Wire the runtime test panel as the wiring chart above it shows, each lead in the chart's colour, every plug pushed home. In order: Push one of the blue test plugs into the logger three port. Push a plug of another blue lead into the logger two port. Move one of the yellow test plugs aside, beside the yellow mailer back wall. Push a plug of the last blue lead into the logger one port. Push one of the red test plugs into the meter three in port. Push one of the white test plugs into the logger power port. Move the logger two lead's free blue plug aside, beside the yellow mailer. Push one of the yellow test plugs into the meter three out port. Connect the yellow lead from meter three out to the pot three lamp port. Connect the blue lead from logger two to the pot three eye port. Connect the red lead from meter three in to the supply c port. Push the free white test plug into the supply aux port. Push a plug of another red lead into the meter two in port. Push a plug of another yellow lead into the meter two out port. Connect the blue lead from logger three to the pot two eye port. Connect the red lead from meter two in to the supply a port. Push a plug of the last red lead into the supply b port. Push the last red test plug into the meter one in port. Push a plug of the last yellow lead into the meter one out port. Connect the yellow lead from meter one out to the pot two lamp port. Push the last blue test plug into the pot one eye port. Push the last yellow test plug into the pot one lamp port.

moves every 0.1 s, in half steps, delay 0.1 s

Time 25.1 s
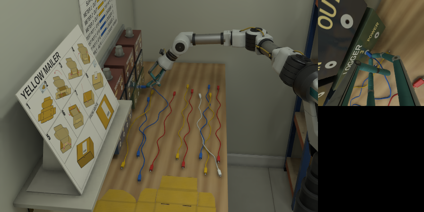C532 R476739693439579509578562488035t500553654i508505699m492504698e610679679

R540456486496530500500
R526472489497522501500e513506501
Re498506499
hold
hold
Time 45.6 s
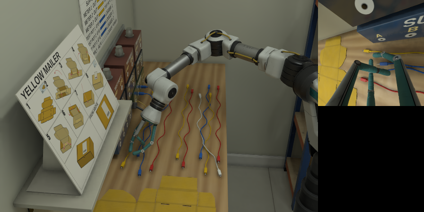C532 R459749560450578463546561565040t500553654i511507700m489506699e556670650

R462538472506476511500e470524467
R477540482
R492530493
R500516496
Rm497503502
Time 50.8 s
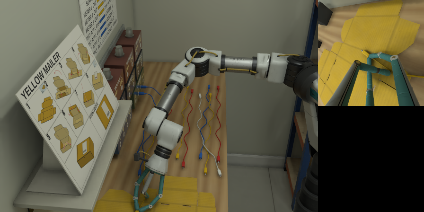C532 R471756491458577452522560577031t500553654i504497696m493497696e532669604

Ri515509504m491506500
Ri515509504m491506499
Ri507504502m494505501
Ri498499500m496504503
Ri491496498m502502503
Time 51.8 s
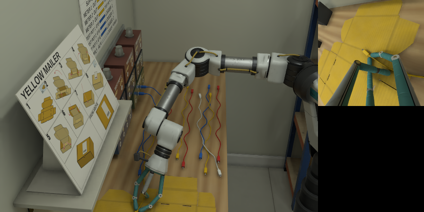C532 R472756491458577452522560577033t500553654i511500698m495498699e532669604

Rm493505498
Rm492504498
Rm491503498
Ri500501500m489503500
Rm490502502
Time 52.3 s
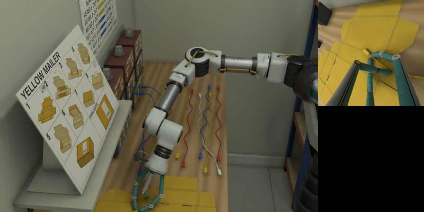C532 R471756491458577452522560577038t500553654i511501698m488500694e532669604

R503490499m492502504
R504470500m502500503
R508450507500504500500m510500502
R519434533498516499500m511500502
R534432562498530499500i499502501m505502501
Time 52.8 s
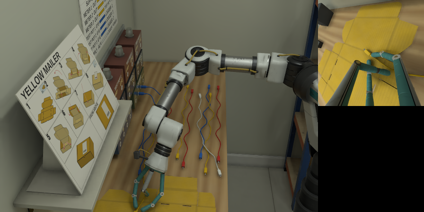C532 R472751492458577452523560576036t500553654i511502698m490501698e533665607

R547446589499542497500i499503501m499504501
R552460602499546497500i499503501
R552470608499550497500e531464570
R552474608499550497500e531472568
R552474608499550497500e532476562
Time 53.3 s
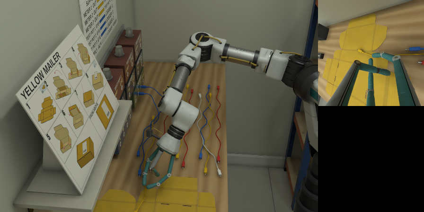C532 R481741515445577467548561563037t500553654i510505699m491504699e539656621

R552476608499550497500m500501501e532486562
R552478608499550497500e532486560
R552478608499550497500m500501500
R552478608499550497500
R552482608499550497500
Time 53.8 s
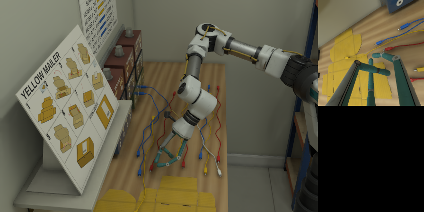C532 R490737537438577484566562543037t500553654i510505699m491505700e546653634

R551486610496550499500
R550488610496552499500e535500552
R551490610498552499500
R550494608498550499500
R550496608498550499500
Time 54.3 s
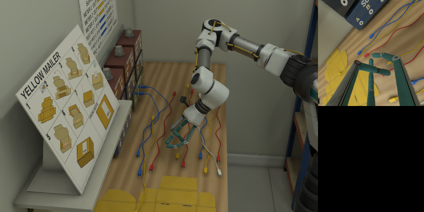C532 R500735562437578505577562514037t500553654i510505699m491506699e554654645

R550498610498550499500
R550498610498550499500e546518552
R550498610498550499500e552516553
R550498610498550499500
R549498611497550501500
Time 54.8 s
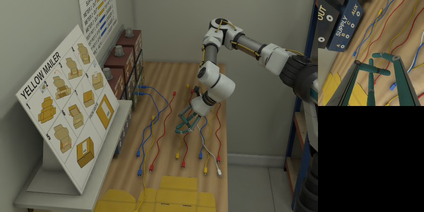C532 R511735587443578524577562484037t500553654i510505699m491506699e564658656

R547498611497550501500
R547498611497550501500
R547498611499550502500
R547498611499550502500
R547500611499550502500
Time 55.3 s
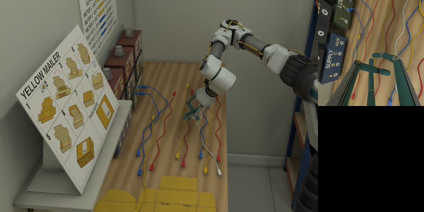C532 R521735612454579541566561457037t500553654i509505699m491506699e579665668

R547502611499550502500
R546506613499550504500
R546508613499550504500
R546510613499550504500
R546512613499550502500e592546523
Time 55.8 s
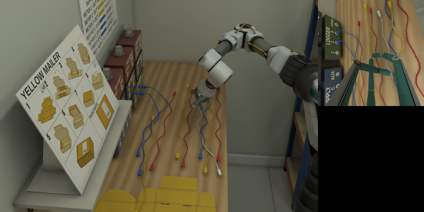C532 R531736637470579553545561435037t500553654i509505699m491506699e598674676

R544512612499550502500e589548520
R544514612499550502500e583544513
R544514612500550504500e579524512
R546514613500550504500e574500509
R546512614500550504500e567484509
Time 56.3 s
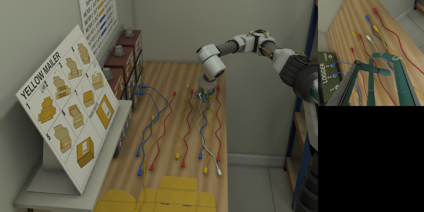C532 R542740662489579560517561423037t500553654i510505699m491506699e616681679

R544512612501548503500
R542512607501542503500
R537510592503532503500e542462502
R527504562503520503500e532458502
R515500532e513462501
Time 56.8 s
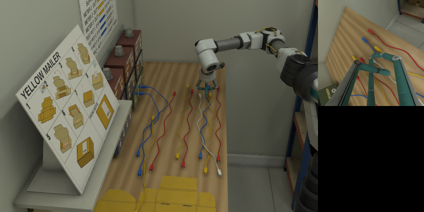C532 R552743686507579561491561422037t500553654i510505699m491506699e627676680

R505498508500504500500
hold
hold
hold
hold
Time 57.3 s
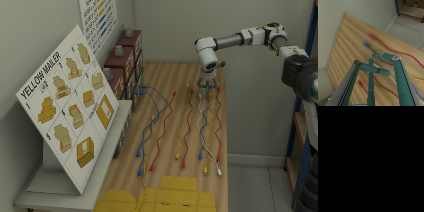C532 R552743687508579561489561422037t500553654i509505699m491506699e627674680

hold
R510514530
R517532560502502501500
R525546585
R524550587
R518550565500502500500
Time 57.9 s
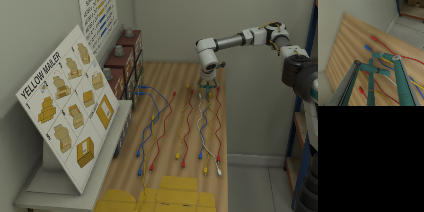C532 R555749697509579561488562422037t500553654i509505699m491506699e632673680

R513546539e511506500
R506532513
R503518503
R503506499i500501501m499501501
Ri500504502m498504502
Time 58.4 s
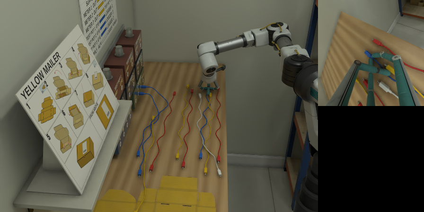C532 R556756703510579561488562422035t500553654i509503698m491503698e633674680

Ri501507503m498507503
Ri501510504m497510504
Ri502512504m497512504
Ri503514504m496514504
Ri482497493m518497493
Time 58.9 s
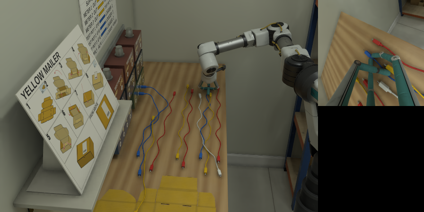C532 R556756703509578561488562423036t500553654i508504700m491504700e633674680

Rm518496493
hold
Ri486501496m515500496
Rm514501496
hold
hold
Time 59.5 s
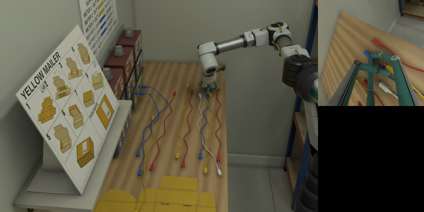C532 R556756703509579561488562422032t500553654i507501698m493502698e633674680

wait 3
R503480499
R503458499500498500500
R500430496499488502500
R494414487501476503500i485498495
R478414474502464501500i484498494e529496496
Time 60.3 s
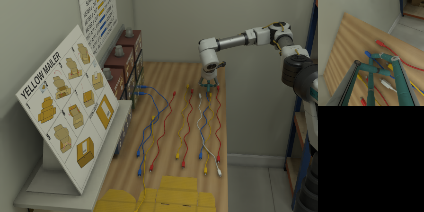C532 R555746703504579561494561421033t500553654i506504699m493504699e637672680

R460426461502458501500e511500498
R442446451501454498500e497502501
R435460447500454500500i483497493e487500501
R430472443500452500500e482500502
R428476442500452500500e478500502
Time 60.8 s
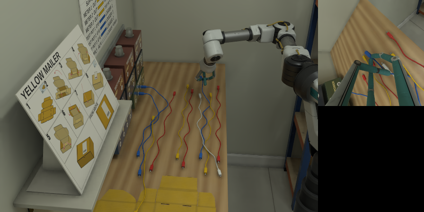C532 R543736694486579560517562423033t500553654i506503699m493504699e637672680

R428482442500452500500e478500502
R428486442500452500500e473500502
R428492442500452500500e473500502
R427494444501452503500e476500501
R427496444501452503500e472502500
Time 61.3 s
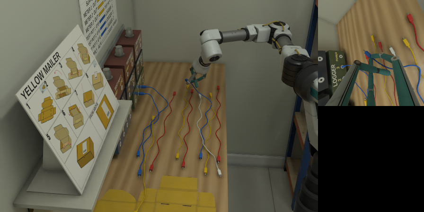C532 R524734680465578551545562436033t500553654i506503699m492504699e631672680

R426498443499452502500
R425498445500452500500
R427500446500452500500
R425502445500452500500
R425504445499452502500
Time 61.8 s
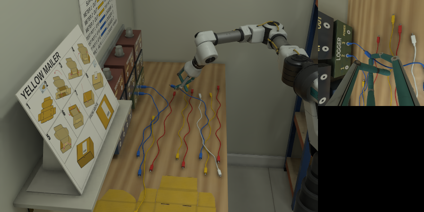C532 R508735669451579538563562453033t500553654i506503699m492504699e624672680

R424508447499454502500
R422510452499452502500e458508497
R418516462499452502500
R416520474499454502500
R419524488499458502500
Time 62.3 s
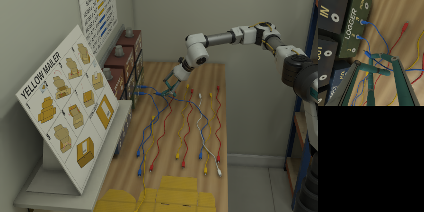C532 R490738659441579519575562477033t500553654i506503699m492504699e615673680

R425526499499466502500
R447520505499476502500
R469510503
R489502500
hold
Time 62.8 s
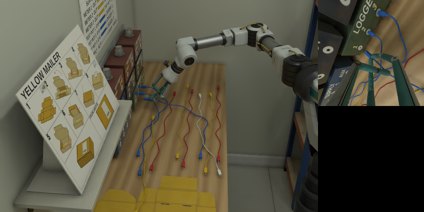C532 R479742658439579508578562489033t500553654i506503698m492504699e608673679

hold
hold
R486500497
R470502495
R464506492
R472506495
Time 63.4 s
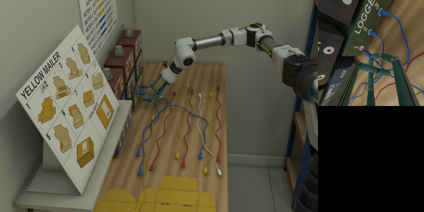C532 R475743658439579508578562489033t500553654i506503698m492504699e604673678

R482506497502500501500
R484504498
R483498500
R481492503
R486488503
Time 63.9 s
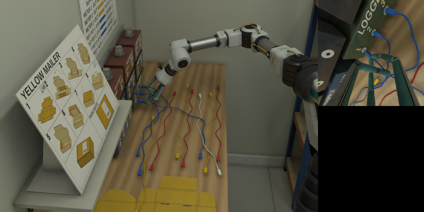C532 R471745658439579509578562490035t500553654i505506698m492507700e600673677

hold
hold
hold
hold
R487492499
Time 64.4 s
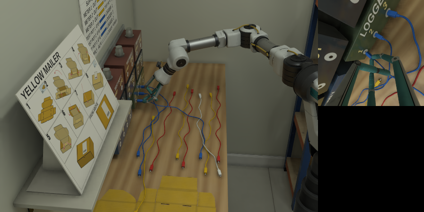C532 R470744658439579509578562490035t500553654i505506698m492508700e600673677

R480488501
R471486502
R467484502
R465484501i484489493m515490494
R468484500i484488493
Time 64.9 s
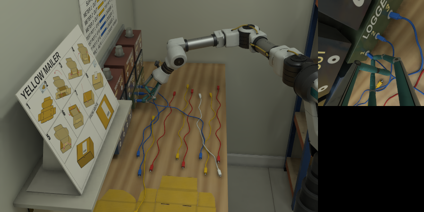C532 R467743659440579509579561490042t500553654i505512699m492513700e596673676

R474486501i485487493m515488494
R481494499
R499504497
R517512496
R517512494
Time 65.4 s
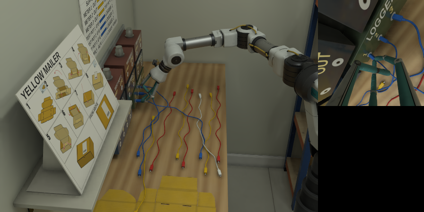C532 R467742659440580509579561490045t500553654i505515699m492516700e596673676

R512508496
hold
Ri484495494m514496495
R499498497
hold
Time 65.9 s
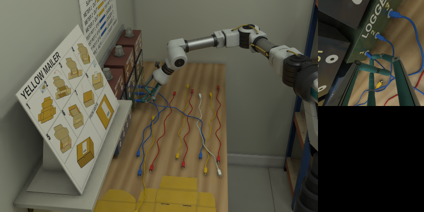C532 R468744659439579509578562490035t500553654i505507698m492507699e598673676

Ri504502500m497496501
Ri505503500m495494501
Ri507503500m494493501
Rm495491501
R503496499500500500500i499500500m499493499
Ri497498501m503502500
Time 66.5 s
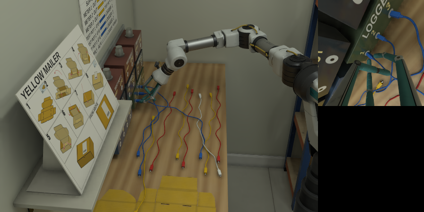C532 R468744659439578509578562490042t500553654i511510698m486499700e598673676

Ri497497501m504506499
Ri499497501m504506500
R503498499m506509499
Ri499497500m509509498
Ri499496500m510509497
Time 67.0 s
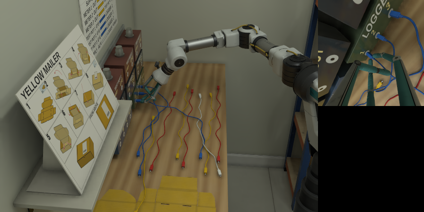C532 R468744659439579509578562490039t500553654i509507699m491510700e598673676

Ri498495500m508502497
Rm506497498
Ri496495498m504491498
R503494499i495496498m502487499
R510478497
R519460495500502500500
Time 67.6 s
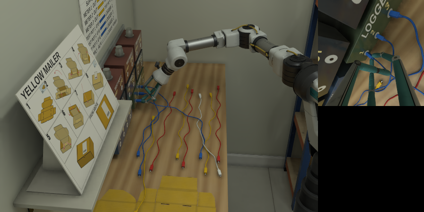C532 R469744659439579509578562490036t500553654i508504699m491506699e599673676

R527450491500510500500i501504500m499501500
R534452490500522500500i503505501
R533460487500534500500i503503501m497506501
R528468489500536500500
Ri501499500
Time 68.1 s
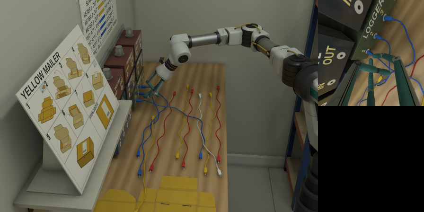C532 R474736658441579516576562479037t500553654i509507699m490506699e601672677

hold
hold
R503496499
hold
R507494498500506500500
R513490499500516500500
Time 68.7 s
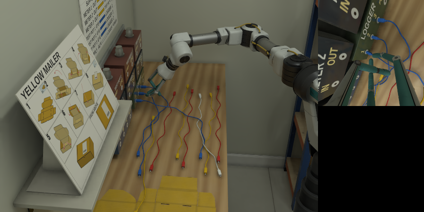C532 R476734658442579521574561474037t500553654i509506699m490506699e600672677

R519486497500524500500
R520484497502528501500
R525488497500534500500
R530490501500540500500
R533494504500544500500
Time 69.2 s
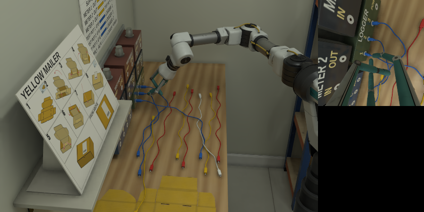C532 R480732659448579533567561458037t500553654i509506699m490506699e598672676

R532496506502546501500
R531502508502548501500
R531504510500548500500
R530508512500548500500
R529508514500548500500
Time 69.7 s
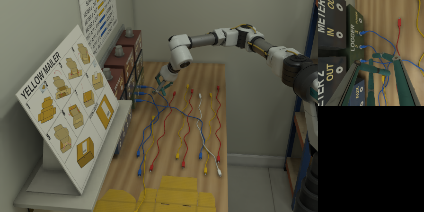C532 R487733662461579548549562438037t500553654i509506699m490506699e592672674

R527510513501546498500
R527512513501546498500
R527514513500546500500
R526514515500548500500
R526514517500548500500
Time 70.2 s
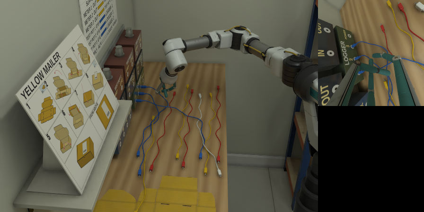C532 R493736665478579557528561426037t500553654i509506699m490506699e585673671

R524512516500548500500
R524512516500548500500
R526512517500546500500
R528514517501542498500
R529516518503536499500
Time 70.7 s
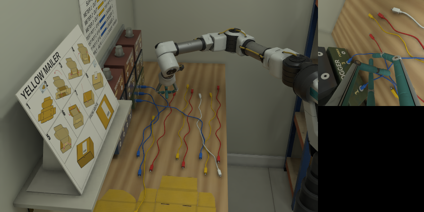C532 R500740670501579561499561421037t500553654i509506699m490506699e579675668

R526512517502526501500
R520508510500516500500
R513502505
hold
hold
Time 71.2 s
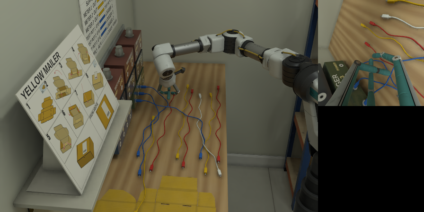C532 R504742672508579561489561422037t500553654i509506699m490506699e578676667

hold
R512516528502502501500
R522536558502506501500
R531550581502510501500
R532552583499510502500
R524552561
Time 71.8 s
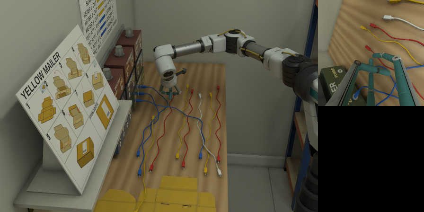C532 R508750683511579561486562423037t500553654i509506699m490506699e583676670

R516546536
R506532513
R503518503
hold
Ri501503502m499503502
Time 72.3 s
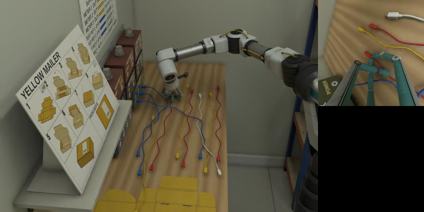C532 R509756688511579561485562423036t500553654i509504698m491503699e585677671

Ri501505503m499506503
Ri502507504m499508503
Ri502510504m499511503
Ri503511504m499513503
Ri482495493m519496493
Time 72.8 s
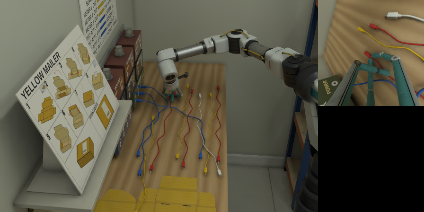C532 R510756688511579561484562423036t500553654i508504700m491504700e585677671

Ri481494492
Ri483495493m517495493
Ri485500495m514501495
Ri485502496m514502496
hold
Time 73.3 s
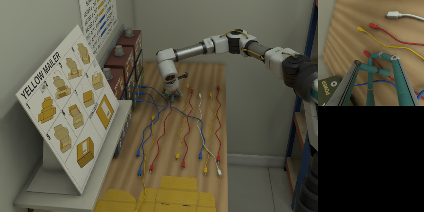C532 R510756688511579560485562423032t500553654i506501698m493501698e585677671

Ri486502496m513502496
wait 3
R503478499
R503458499500498500500
R503438497500488500500
R506430496500476500500
R506434496502464501500i485498494
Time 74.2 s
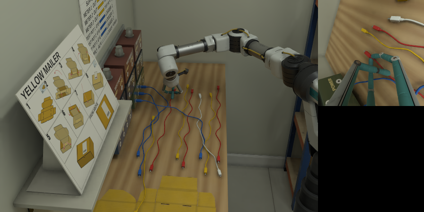C532 R509749688508579561489561422033t500553654i506504699m492504699e588675672

R502440494502456501500i484497494
R498444493502452501500
R497446492501452498500i483496493
R492446493501452498500
R490448492500452500500
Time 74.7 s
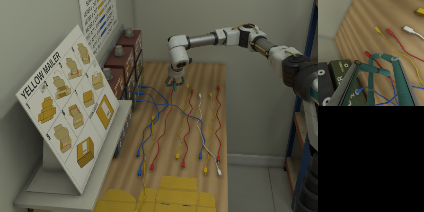C532 R507737687488579561516562423033t500553654i506503698m492504699e599672676

R488450493500452500500
R486450492500452500500e551502513
R484452492500452500500e549506511
R484452492500452500500
R484452492500452500500
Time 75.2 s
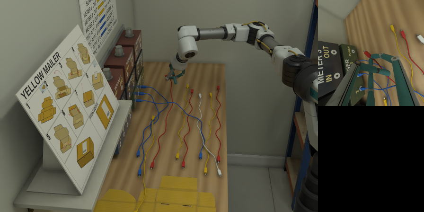C532 R502727685466579551544562435033t500553654i505503698m492504699e610671679

R484452492500452500500
R483450493499452502500
R483450495499452502500
R481452495499452502500
R476456495500450500500
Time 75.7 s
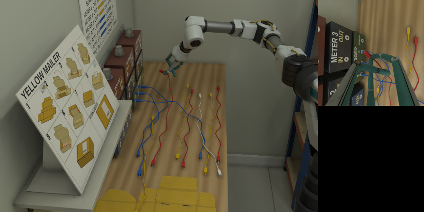C532 R497718683452579538562562451033t500553654i505503698m492504699e618671680

R469462497500450500500
R463472501502450501500e500506500
R457486505501452503500e494510500
R455500506499452502500
R453510510499458502500
